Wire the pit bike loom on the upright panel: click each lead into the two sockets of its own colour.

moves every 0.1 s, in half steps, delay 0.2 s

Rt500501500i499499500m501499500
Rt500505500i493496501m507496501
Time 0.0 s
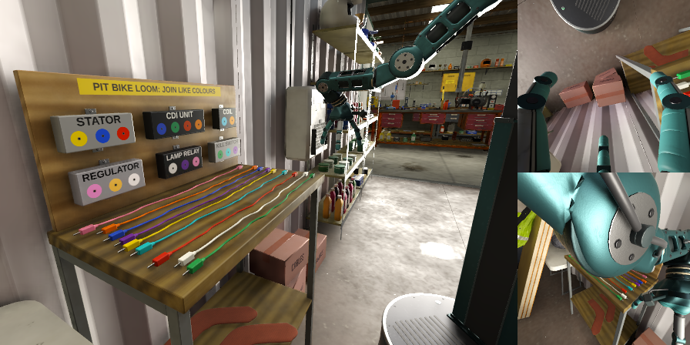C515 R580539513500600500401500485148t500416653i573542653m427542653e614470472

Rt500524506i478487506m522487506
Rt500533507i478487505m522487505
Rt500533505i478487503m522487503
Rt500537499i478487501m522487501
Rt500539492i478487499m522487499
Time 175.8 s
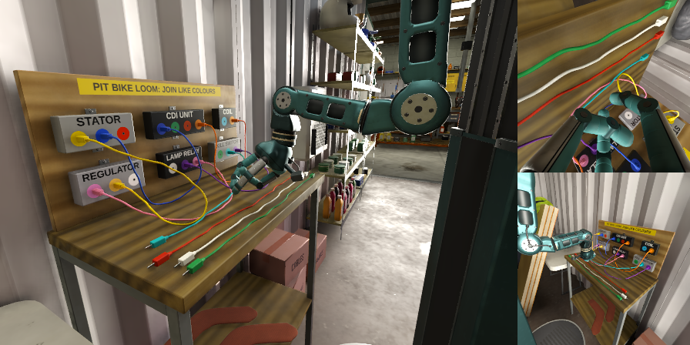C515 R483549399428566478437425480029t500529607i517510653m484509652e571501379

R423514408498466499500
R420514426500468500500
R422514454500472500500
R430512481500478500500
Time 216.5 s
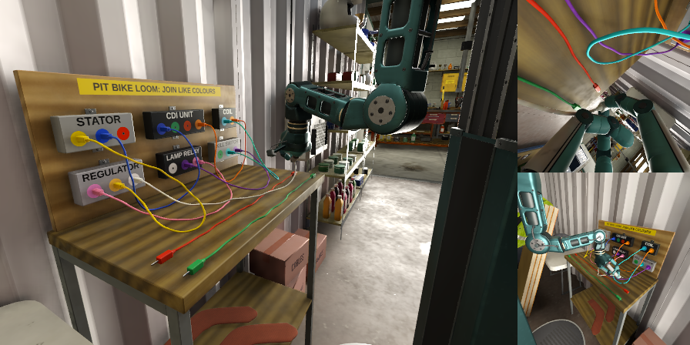C515 R520541465492566575492425565020t500529606i509505649m487508652e564501382

R397486428500450500500
R393494434500450500500
R389500441501448502500
R387506448501450502500
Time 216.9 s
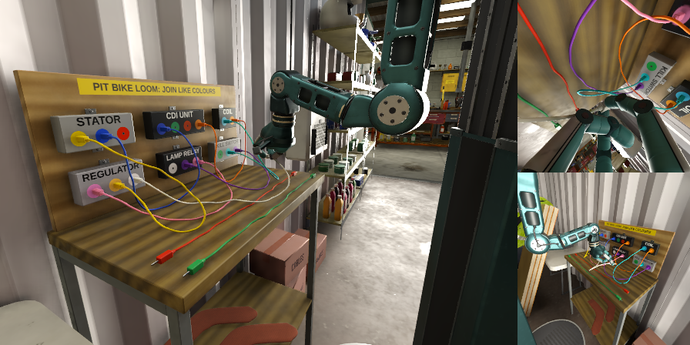C515 R498538450467566568471425559020t500530606i509505649m487508652e564501383

R384512455501452502500
R380514462501454502500
R382516466501458502500
R388516466501468502500
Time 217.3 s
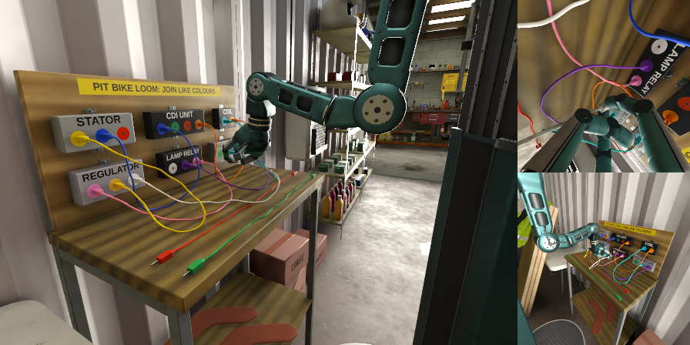C515 R473540440445564553453424545020t500529606i509505649m487508652e554501388

R397518470500476500500
R413514482500484500500
R430510498498490501500
R450506508
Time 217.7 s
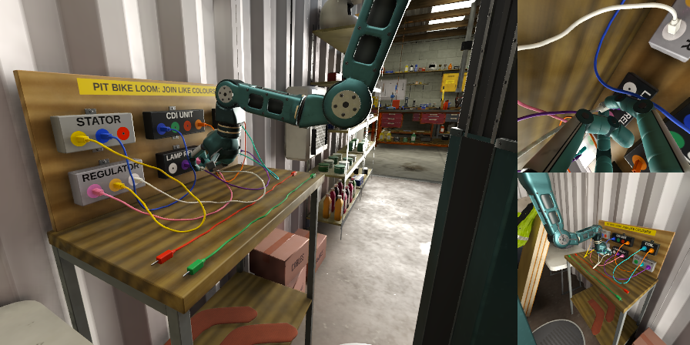C515 R451543435436564543446423535020t500530606i509505649m487508652e540498392

R467504514
R484500509
hold
hold
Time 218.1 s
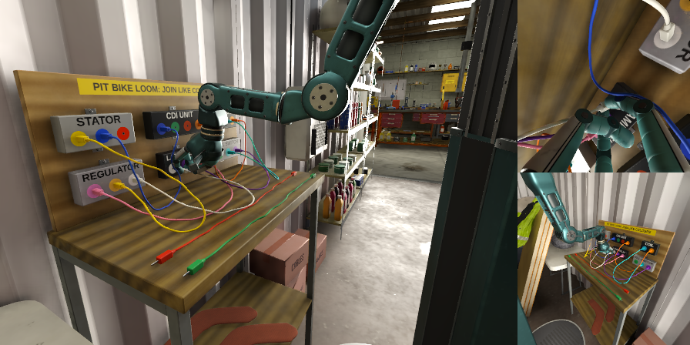C515 R443544437435564541446423534020t500530606i509505649m487508652e532495395

hold
hold
hold
R495500506501498502500
R490500509
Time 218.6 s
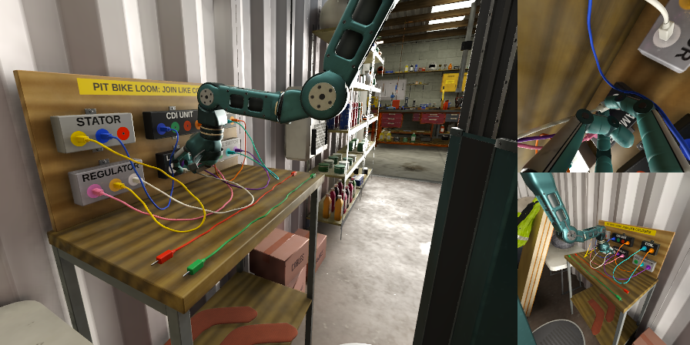C515 R443544437435564541446423534020t500529606i509505649m487508652e533495395

R488498510
R489498505501500502500
R491500505
R489500505
